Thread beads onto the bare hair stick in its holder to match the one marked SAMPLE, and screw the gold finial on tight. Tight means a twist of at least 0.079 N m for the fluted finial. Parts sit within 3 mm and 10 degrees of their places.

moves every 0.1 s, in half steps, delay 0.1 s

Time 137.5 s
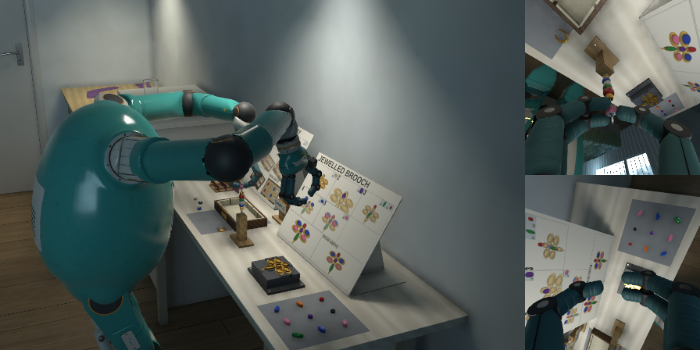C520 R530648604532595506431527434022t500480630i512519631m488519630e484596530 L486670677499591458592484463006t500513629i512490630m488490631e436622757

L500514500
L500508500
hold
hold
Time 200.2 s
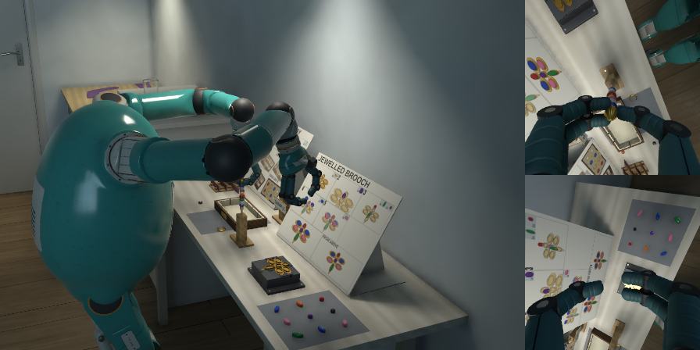C520 R530648604532595506431527434022t500480630i512519631m488519630e484596530 L485666678500600500405500533005t500513629i512490630m488491630e449616743

L502500499498600501500
L500500500498562501500
L500500500500522500500
hold
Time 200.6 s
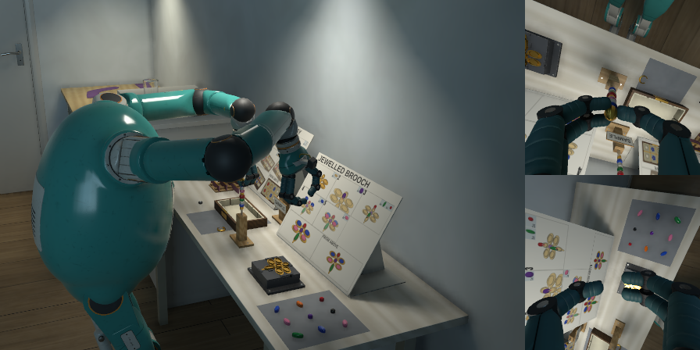C520 R530648604532595506431527434022t500480630i512519631m488519630e484596530 L486666678500600500439500579005t500513629i512490630m488491630e449616743

hold
L500500500500494500500t500497499i500502499m500501499
L500500500500482500500t500499500i500501500m500501500
L500500500500446500500t500502500i500499500m500499500
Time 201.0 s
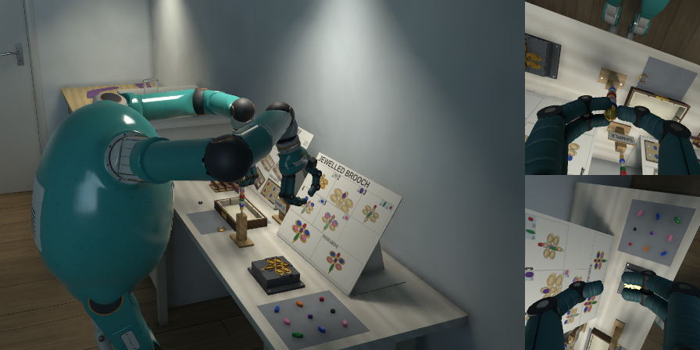C520 R530648604532595506431527434022t500480630i512519631m488519630e484596530 L486666678500600500436500577006t500513629i512490631m488491630e449616743

L500500500500410500500t500503500i500497500m500497500
L500500500500396500500t500504500i500496500m500496500
L500500500500392500500i500496500
L500500500500392500500i500497500m500497500
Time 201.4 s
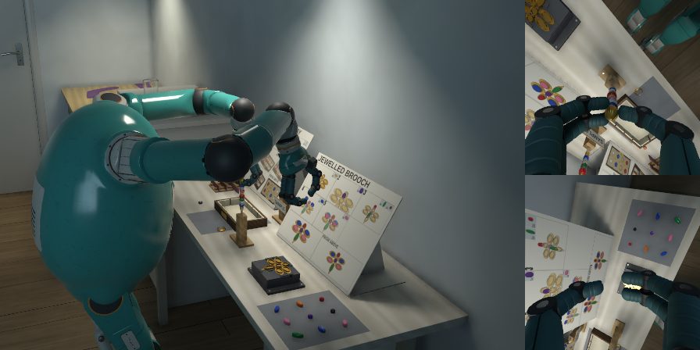C520 R530648604532595506431527434022t500480630i512519631m488519630e484596530 L486666678500600500405500532011t500516630i512488631m488488630e449616743

L500500497500390500500t500500499
L500500497500390500500m500498500
L502500499500392500500
L500500500500392500500
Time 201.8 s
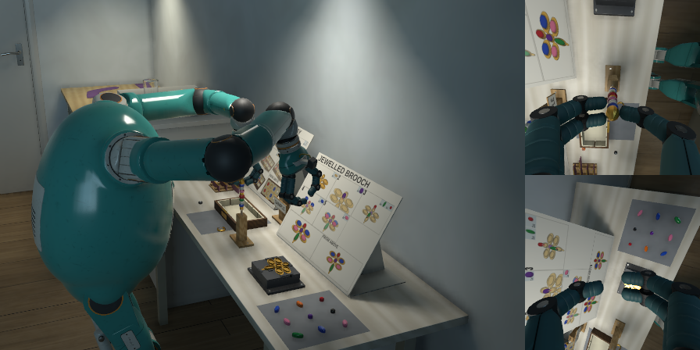C520 R530648604532595506431527434022t500480630i512519631m488519630e484596530 L486666678500600500412500452015t500517629i512485631m488485630e449616743

L500500500500390500500t500500501
L500500500500390500500
L502500499498392501500
L502500499498392501500
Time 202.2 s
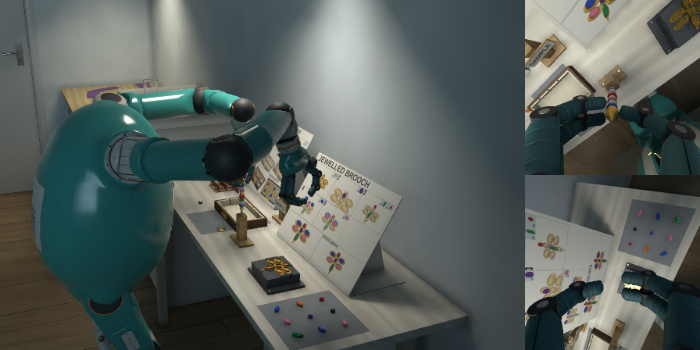C520 R530648604532595506431527434022t500480630i512519631m488519630e484596530 L486666678500600500485500401016t500517630i512485631m488484631e449615743

L501500502501392502500
L501500502501390502500
L500500500500392500500
L500500500500392500500
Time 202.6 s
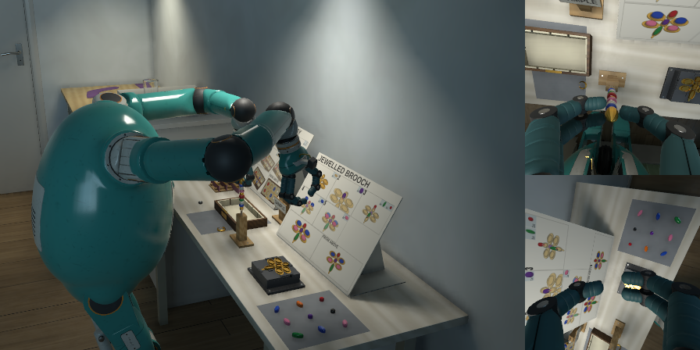C520 R530648604532595506431527434022t500480630i512519631m488519630e484596530 L486666678500600500562500422016t500517630i512485631m488484631e449615743

L501500502501390502500
L501500502501390502500
L500500500500392500500
L498500501500392500500
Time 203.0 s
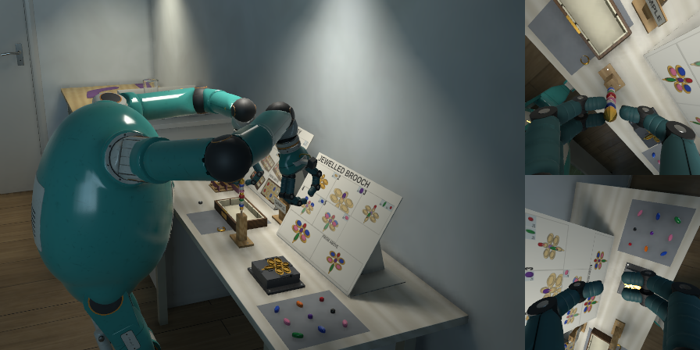C520 R530648604532595506431527434022t500480630i512519631m488519630e484596530 L486666678500600500598500482016t500517630i512485631m488484631e449615743

L498500501501392502500
L500500500501392502500
L500500500500390500500
L500500500500390500500
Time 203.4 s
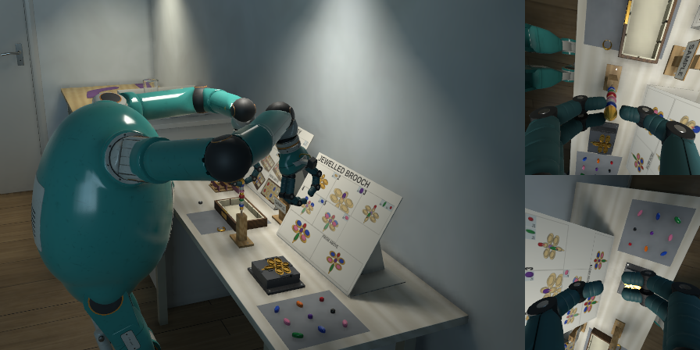C520 R530648604532595506431527434022t500480630i512519631m488519630e484596530 L486666678500600500581500559016t500517630i512485631m488484631e449614743

L498500501500392500500
L498500501500392500500e498490501
L500500500500398500500
L500500500500436500500
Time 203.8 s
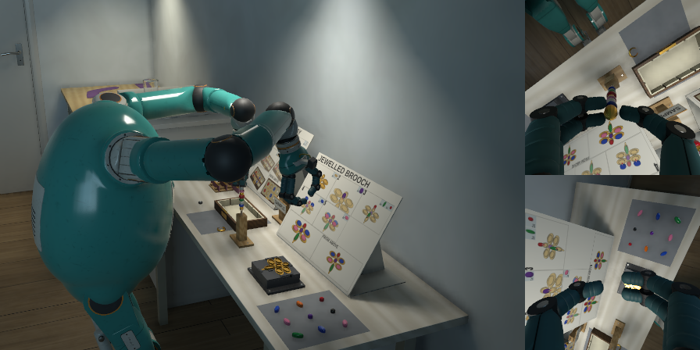C520 R530648604532595506431527434022t500480630i512519631m488519630e484596530 L486666678500600500512500599016t500517630i512485631m488484631e449613743

L500500500500478500500
L500500500
hold
Lt500495500i500504500m500504500
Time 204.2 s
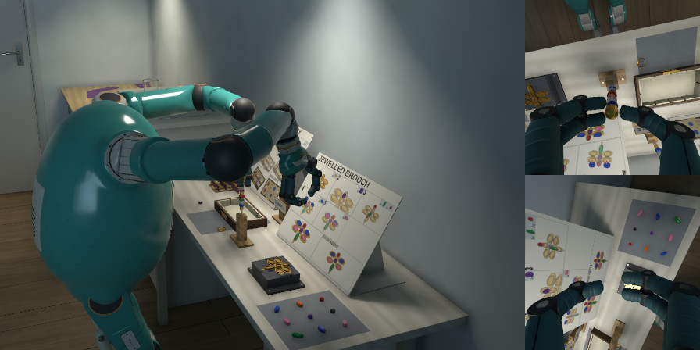C520 R530648604532595506431527434022t500480630i512519631m488519630e484596530 L486666678501600500483500599016t500517630i512485631m488484631e449612743

L500500500500504500500i500505500m500505500
L500500500500508500500t500495500i500505500m500505500
L500500500500510500500t500501500i500500499m500505500
L500500500500514500500i500500499m500505500
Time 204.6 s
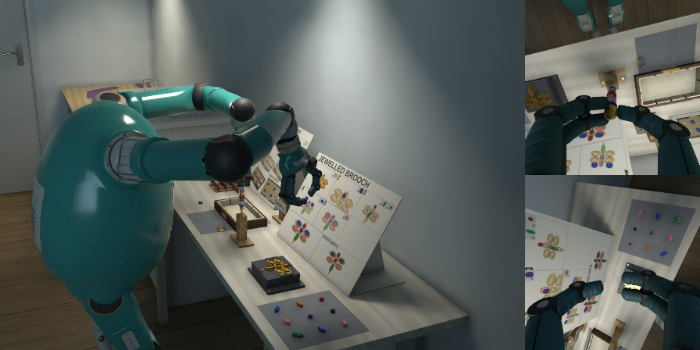C520 R530648604532595506431527434022t500480630i512519631m488519630e484596530 L486666678501600500487500599008t500513630i512488631m488489631e449612743

L500500500500520500500t500500499i500501499m500500499
L500500500500530500500t500496498i500504499m500501499
L500500500500560500500t500493496i500506497m500503497
L500500500500590500500m500504497
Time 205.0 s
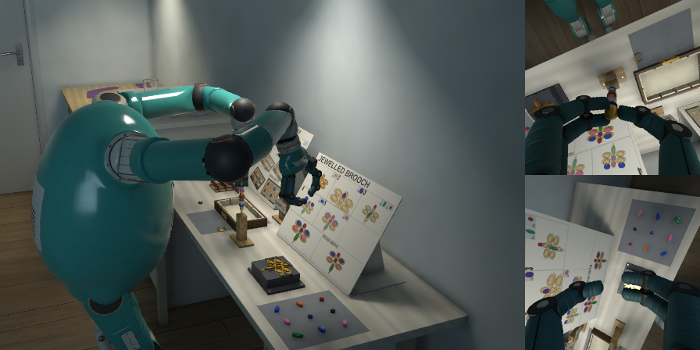C520 R530648604532595506431527434022t500480630i512519631m488519630e484596530 L486666678500600500508500600007t500513629i512488631m488491630e449612743

L502500499500602500500t500494497i500506498m500505498
L502498499500606500500t500494497i500506498m500505498
L502498499500608500500t500493496i500507497
L500500500500608500500i500507496m500505497
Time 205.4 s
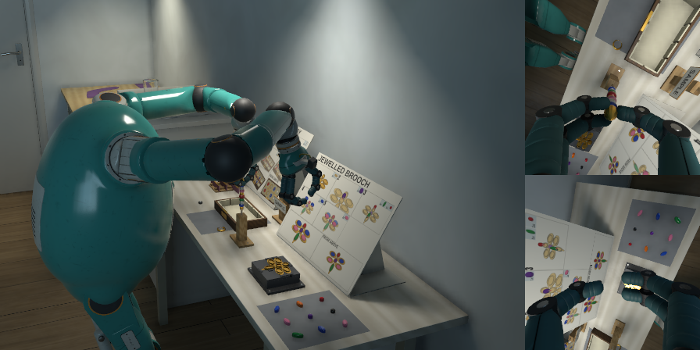C520 R530648604532595506431527434022t500480630i512519631m488519630e484596530 L486666678500600500581500558005t500512629i512489630m488492630e449613743

L500500500499606498500t500491495i500508496m500506497
L502500499499606498500
L502500499500606500500
L500500500500606500500
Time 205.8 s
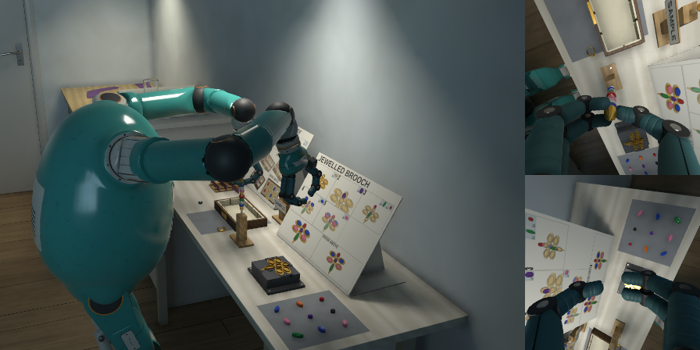C520 R530648604532595506431527434022t500480630i512519631m488519630e484596530 L486666678500600500600500492004t500512629i512489630m488492630e449614743

L500500500500606500500
L500500500499606498500
L500500500499606498500
L500500500500608500500
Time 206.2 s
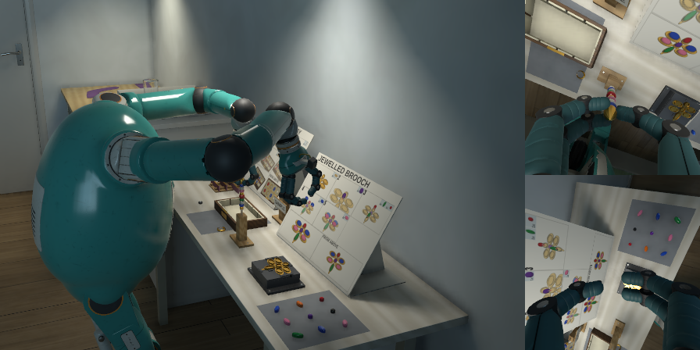C520 R530648604532595506431527434022t500480630i512519631m488519630e484596530 L486666678500600500556500417004t500512629i512489630m488492630e449615743

L500500500500606500500
L501500502500606500500
L501500502500606500500
L501500502500606500500
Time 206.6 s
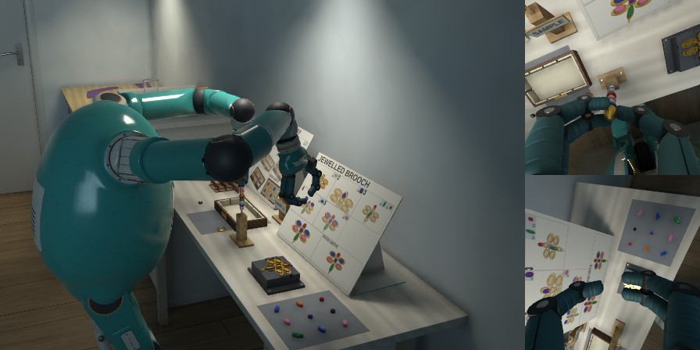C520 R530648604532595506431527434022t500480630i512519631m488519630e484596530 L485666678500600501490501401004t500512629i512489630m488492630e449615742

L501500502497606500500
L503500500497606500500
L503500500500608500500
L503500500500608500500
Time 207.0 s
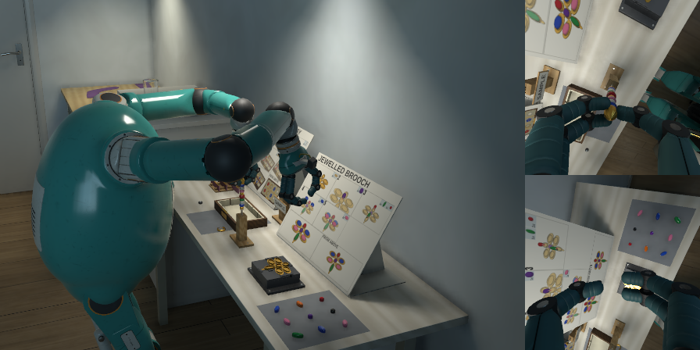C520 R530648604532595506431527434022t500480630i512519631m488519630e484596530 L485666678500600500416500446004t500512629i512489630m488493630e449616743

L503500500500606500500
L501500502499606498500
L501500502499606498500
L503500500500606500500
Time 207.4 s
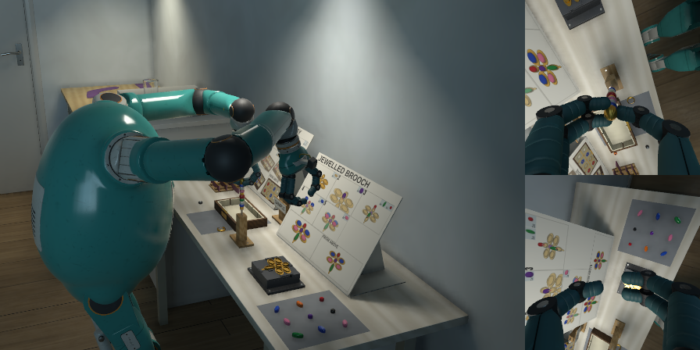C520 R530648604532595506431527434022t500480630i512519631m488519630e484596530 L485666678500600500403501523004t500512629i512489630m488493630e449616743

L503500500500606500500
L503500500500600500500
L503500500500562500500
L500500500500522500500t500492495i500509495m500505498
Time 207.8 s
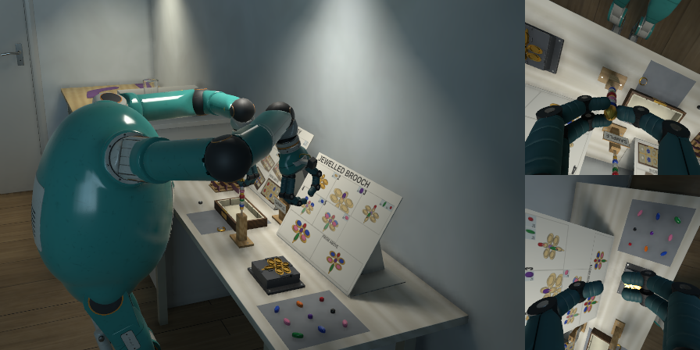C520 R530648604532595506431527434022t500480630i512519631m488519630e484596530 L486666678500600500437500578004t500512629i512489630m488493630e449616743

hold
hold
L500500500500494500500t500494496i500507496m500504498
L500500500500482500500t500498499i500502499m500501499
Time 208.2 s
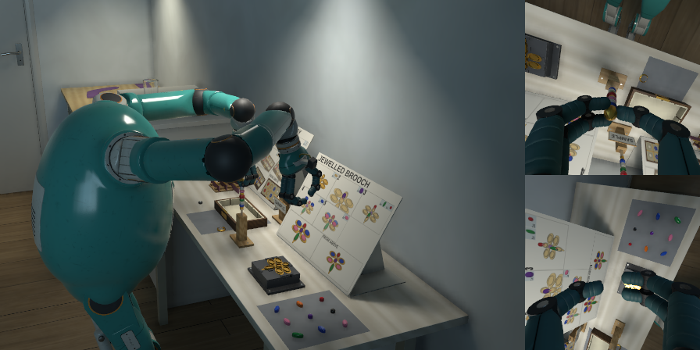C520 R530648604532595506431527434022t500480630i512519631m488519630e484596530 L486666678500600500437500578004t500512629i512490630m488493630e449616743

L500500500500448500500t500501500i500499500m500499500
L500500500501412502500t500502500i500498500m500498500
L500500500501394502500t500503500i500497500m500497500
L502500499500390500500t500504500i500496500m500496500
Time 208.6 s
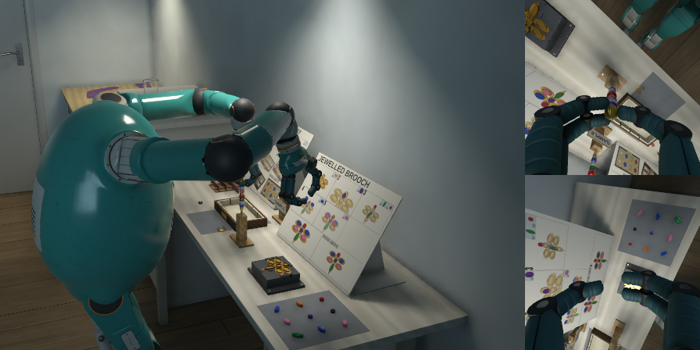C520 R530648604532595506431527434022t500480630i512519631m488519630e484596530 L486666678500600500409500541008t500514630i512488631m488491630e449616743

L502500499500390500500i500496500
L499500498500392500500i500498500
L499500498500392500500t500500499m500497500
L500498500500392500500t500499500
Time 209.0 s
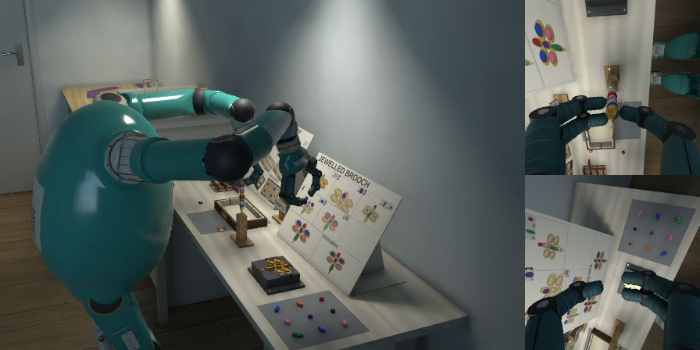C520 R530648604532595506431527434022t500480630i512519631m488519630e484596530 L486666678500600500408500462015t500518630i512484631m488487630e449616743

L502500499501390502500
L502500499501392502500
L500500500500392500500m500499500
L500500500500390500500
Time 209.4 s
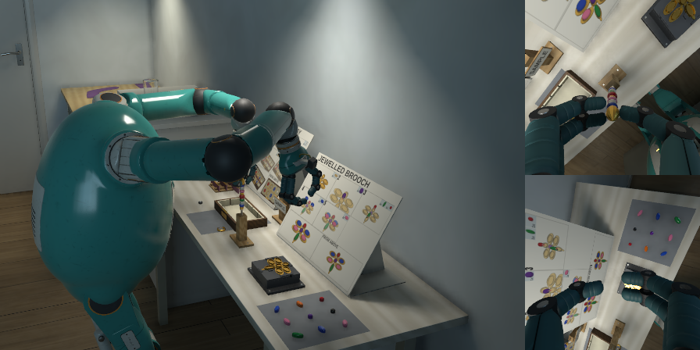C520 R530648604532595506430527434022t500480630i512519631m488519630e484596530 L486666678500600500475500403015t500517630i512484631m488485630e449615743

L500500500500390500500
L503500500500392500500
L503500500500392500500
L500500500501392502500
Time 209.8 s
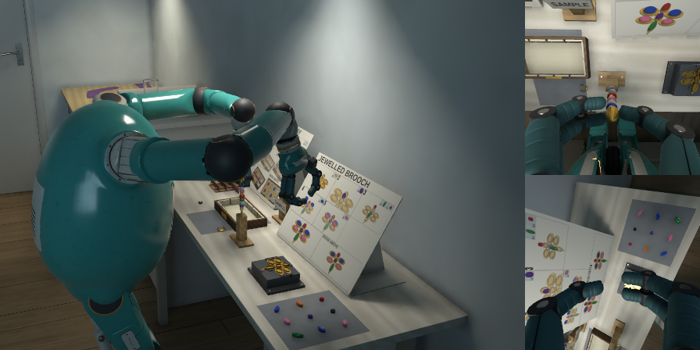C520 R530648604532595506431527434022t500480630i512519631m488519630e484596530 L486666678500600500554500416016t500517630i512484631m488484630e449615743

L500500500501392502500
L501500502500390500500
L501500502500390500500
L498500501500392500500
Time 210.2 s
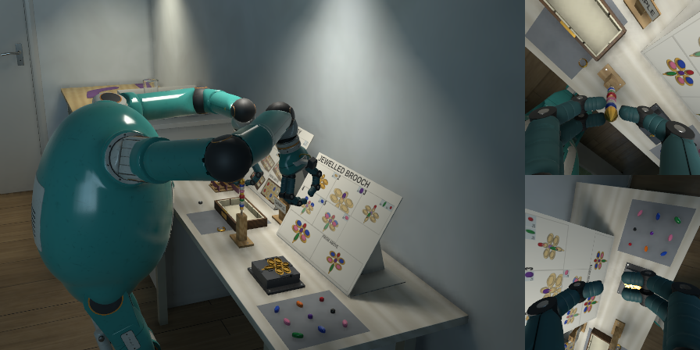C520 R530648604532595506431527434022t500480630i512519631m488519630e484596530 L486666678500600500598500482016t500517630i512484631m488484630e449615743

L498500501501392502500
L500500500501390502500
L500500500500390500500
L498500501500392500500
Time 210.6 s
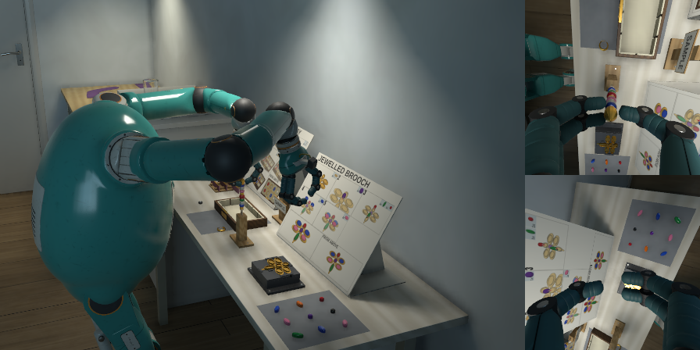C520 R530648604532595506431527434022t500480630i512519631m488519630e484596530 L486666678500600500586500551016t500517630i512484631m488484630e449614743

L498500501500392500500
L500500500500390500500e498490501
L500500500500390500500
L500500500500400500500
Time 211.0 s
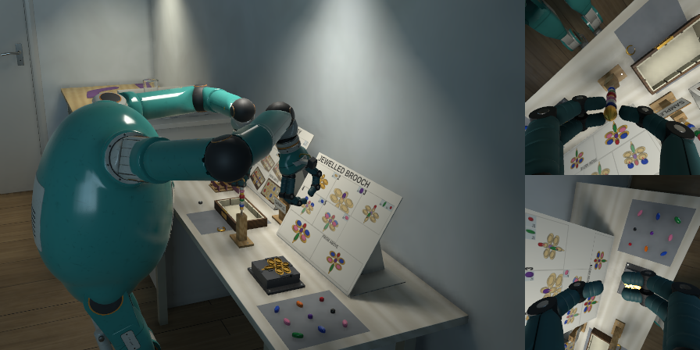C520 R530648604532595506431527434022t500480630i512519631m488519630e484596530 L486666678500600500521500598016t500517630i512484631m488484630e449613743

L500500500500438500500
L500500500500478500500
hold
hold
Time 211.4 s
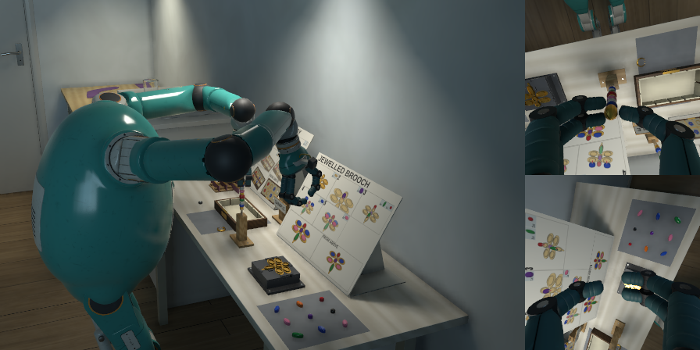C520 R530648604532595506431527434022t500480630i512519631m488519630e484596530 L486666678500600500483500599016t500517630i512484631m488484630e449612743

Lt500496500i500504500m500504500
Lt500495500i500505500m500505500
Lt500495500i500505500m500505500
Lt500501500i500502500m500505500
Li500500499m500505500
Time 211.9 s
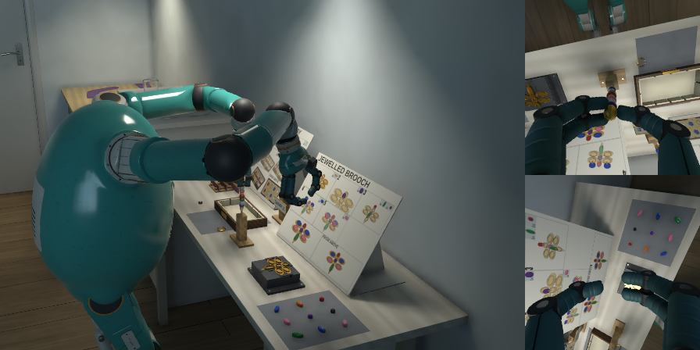C520 R530648604532595506431527434022t500480630i512519631m488519630e484596530 L486666678500600500483500599008t500513630i512488631m488488631e449612743

Lt500498498i500502499m500501499
Lt500493496i500505498m500502498
Lt500491495i500507497m500504497
L500498500500506500500
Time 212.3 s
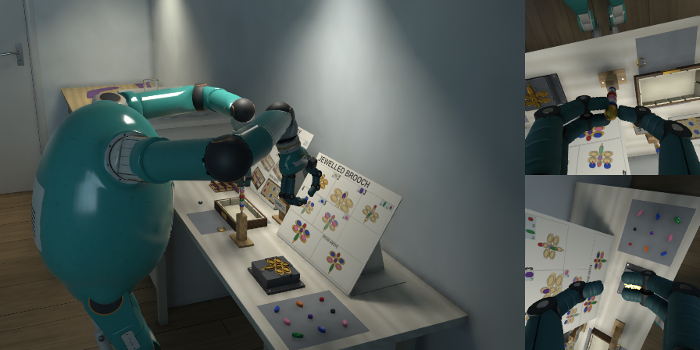C520 R530648604532595506431527434022t500480630i512519631m488519630e484596530 L486666678500600500483500599007t500513629i512488631m488491630e449613743

L500498500500544500500t500493496i500507497m500505497
L500500500500586500500t500493496i500508496
L500500500500604500500t500492496m500505497
L502500499500608500500
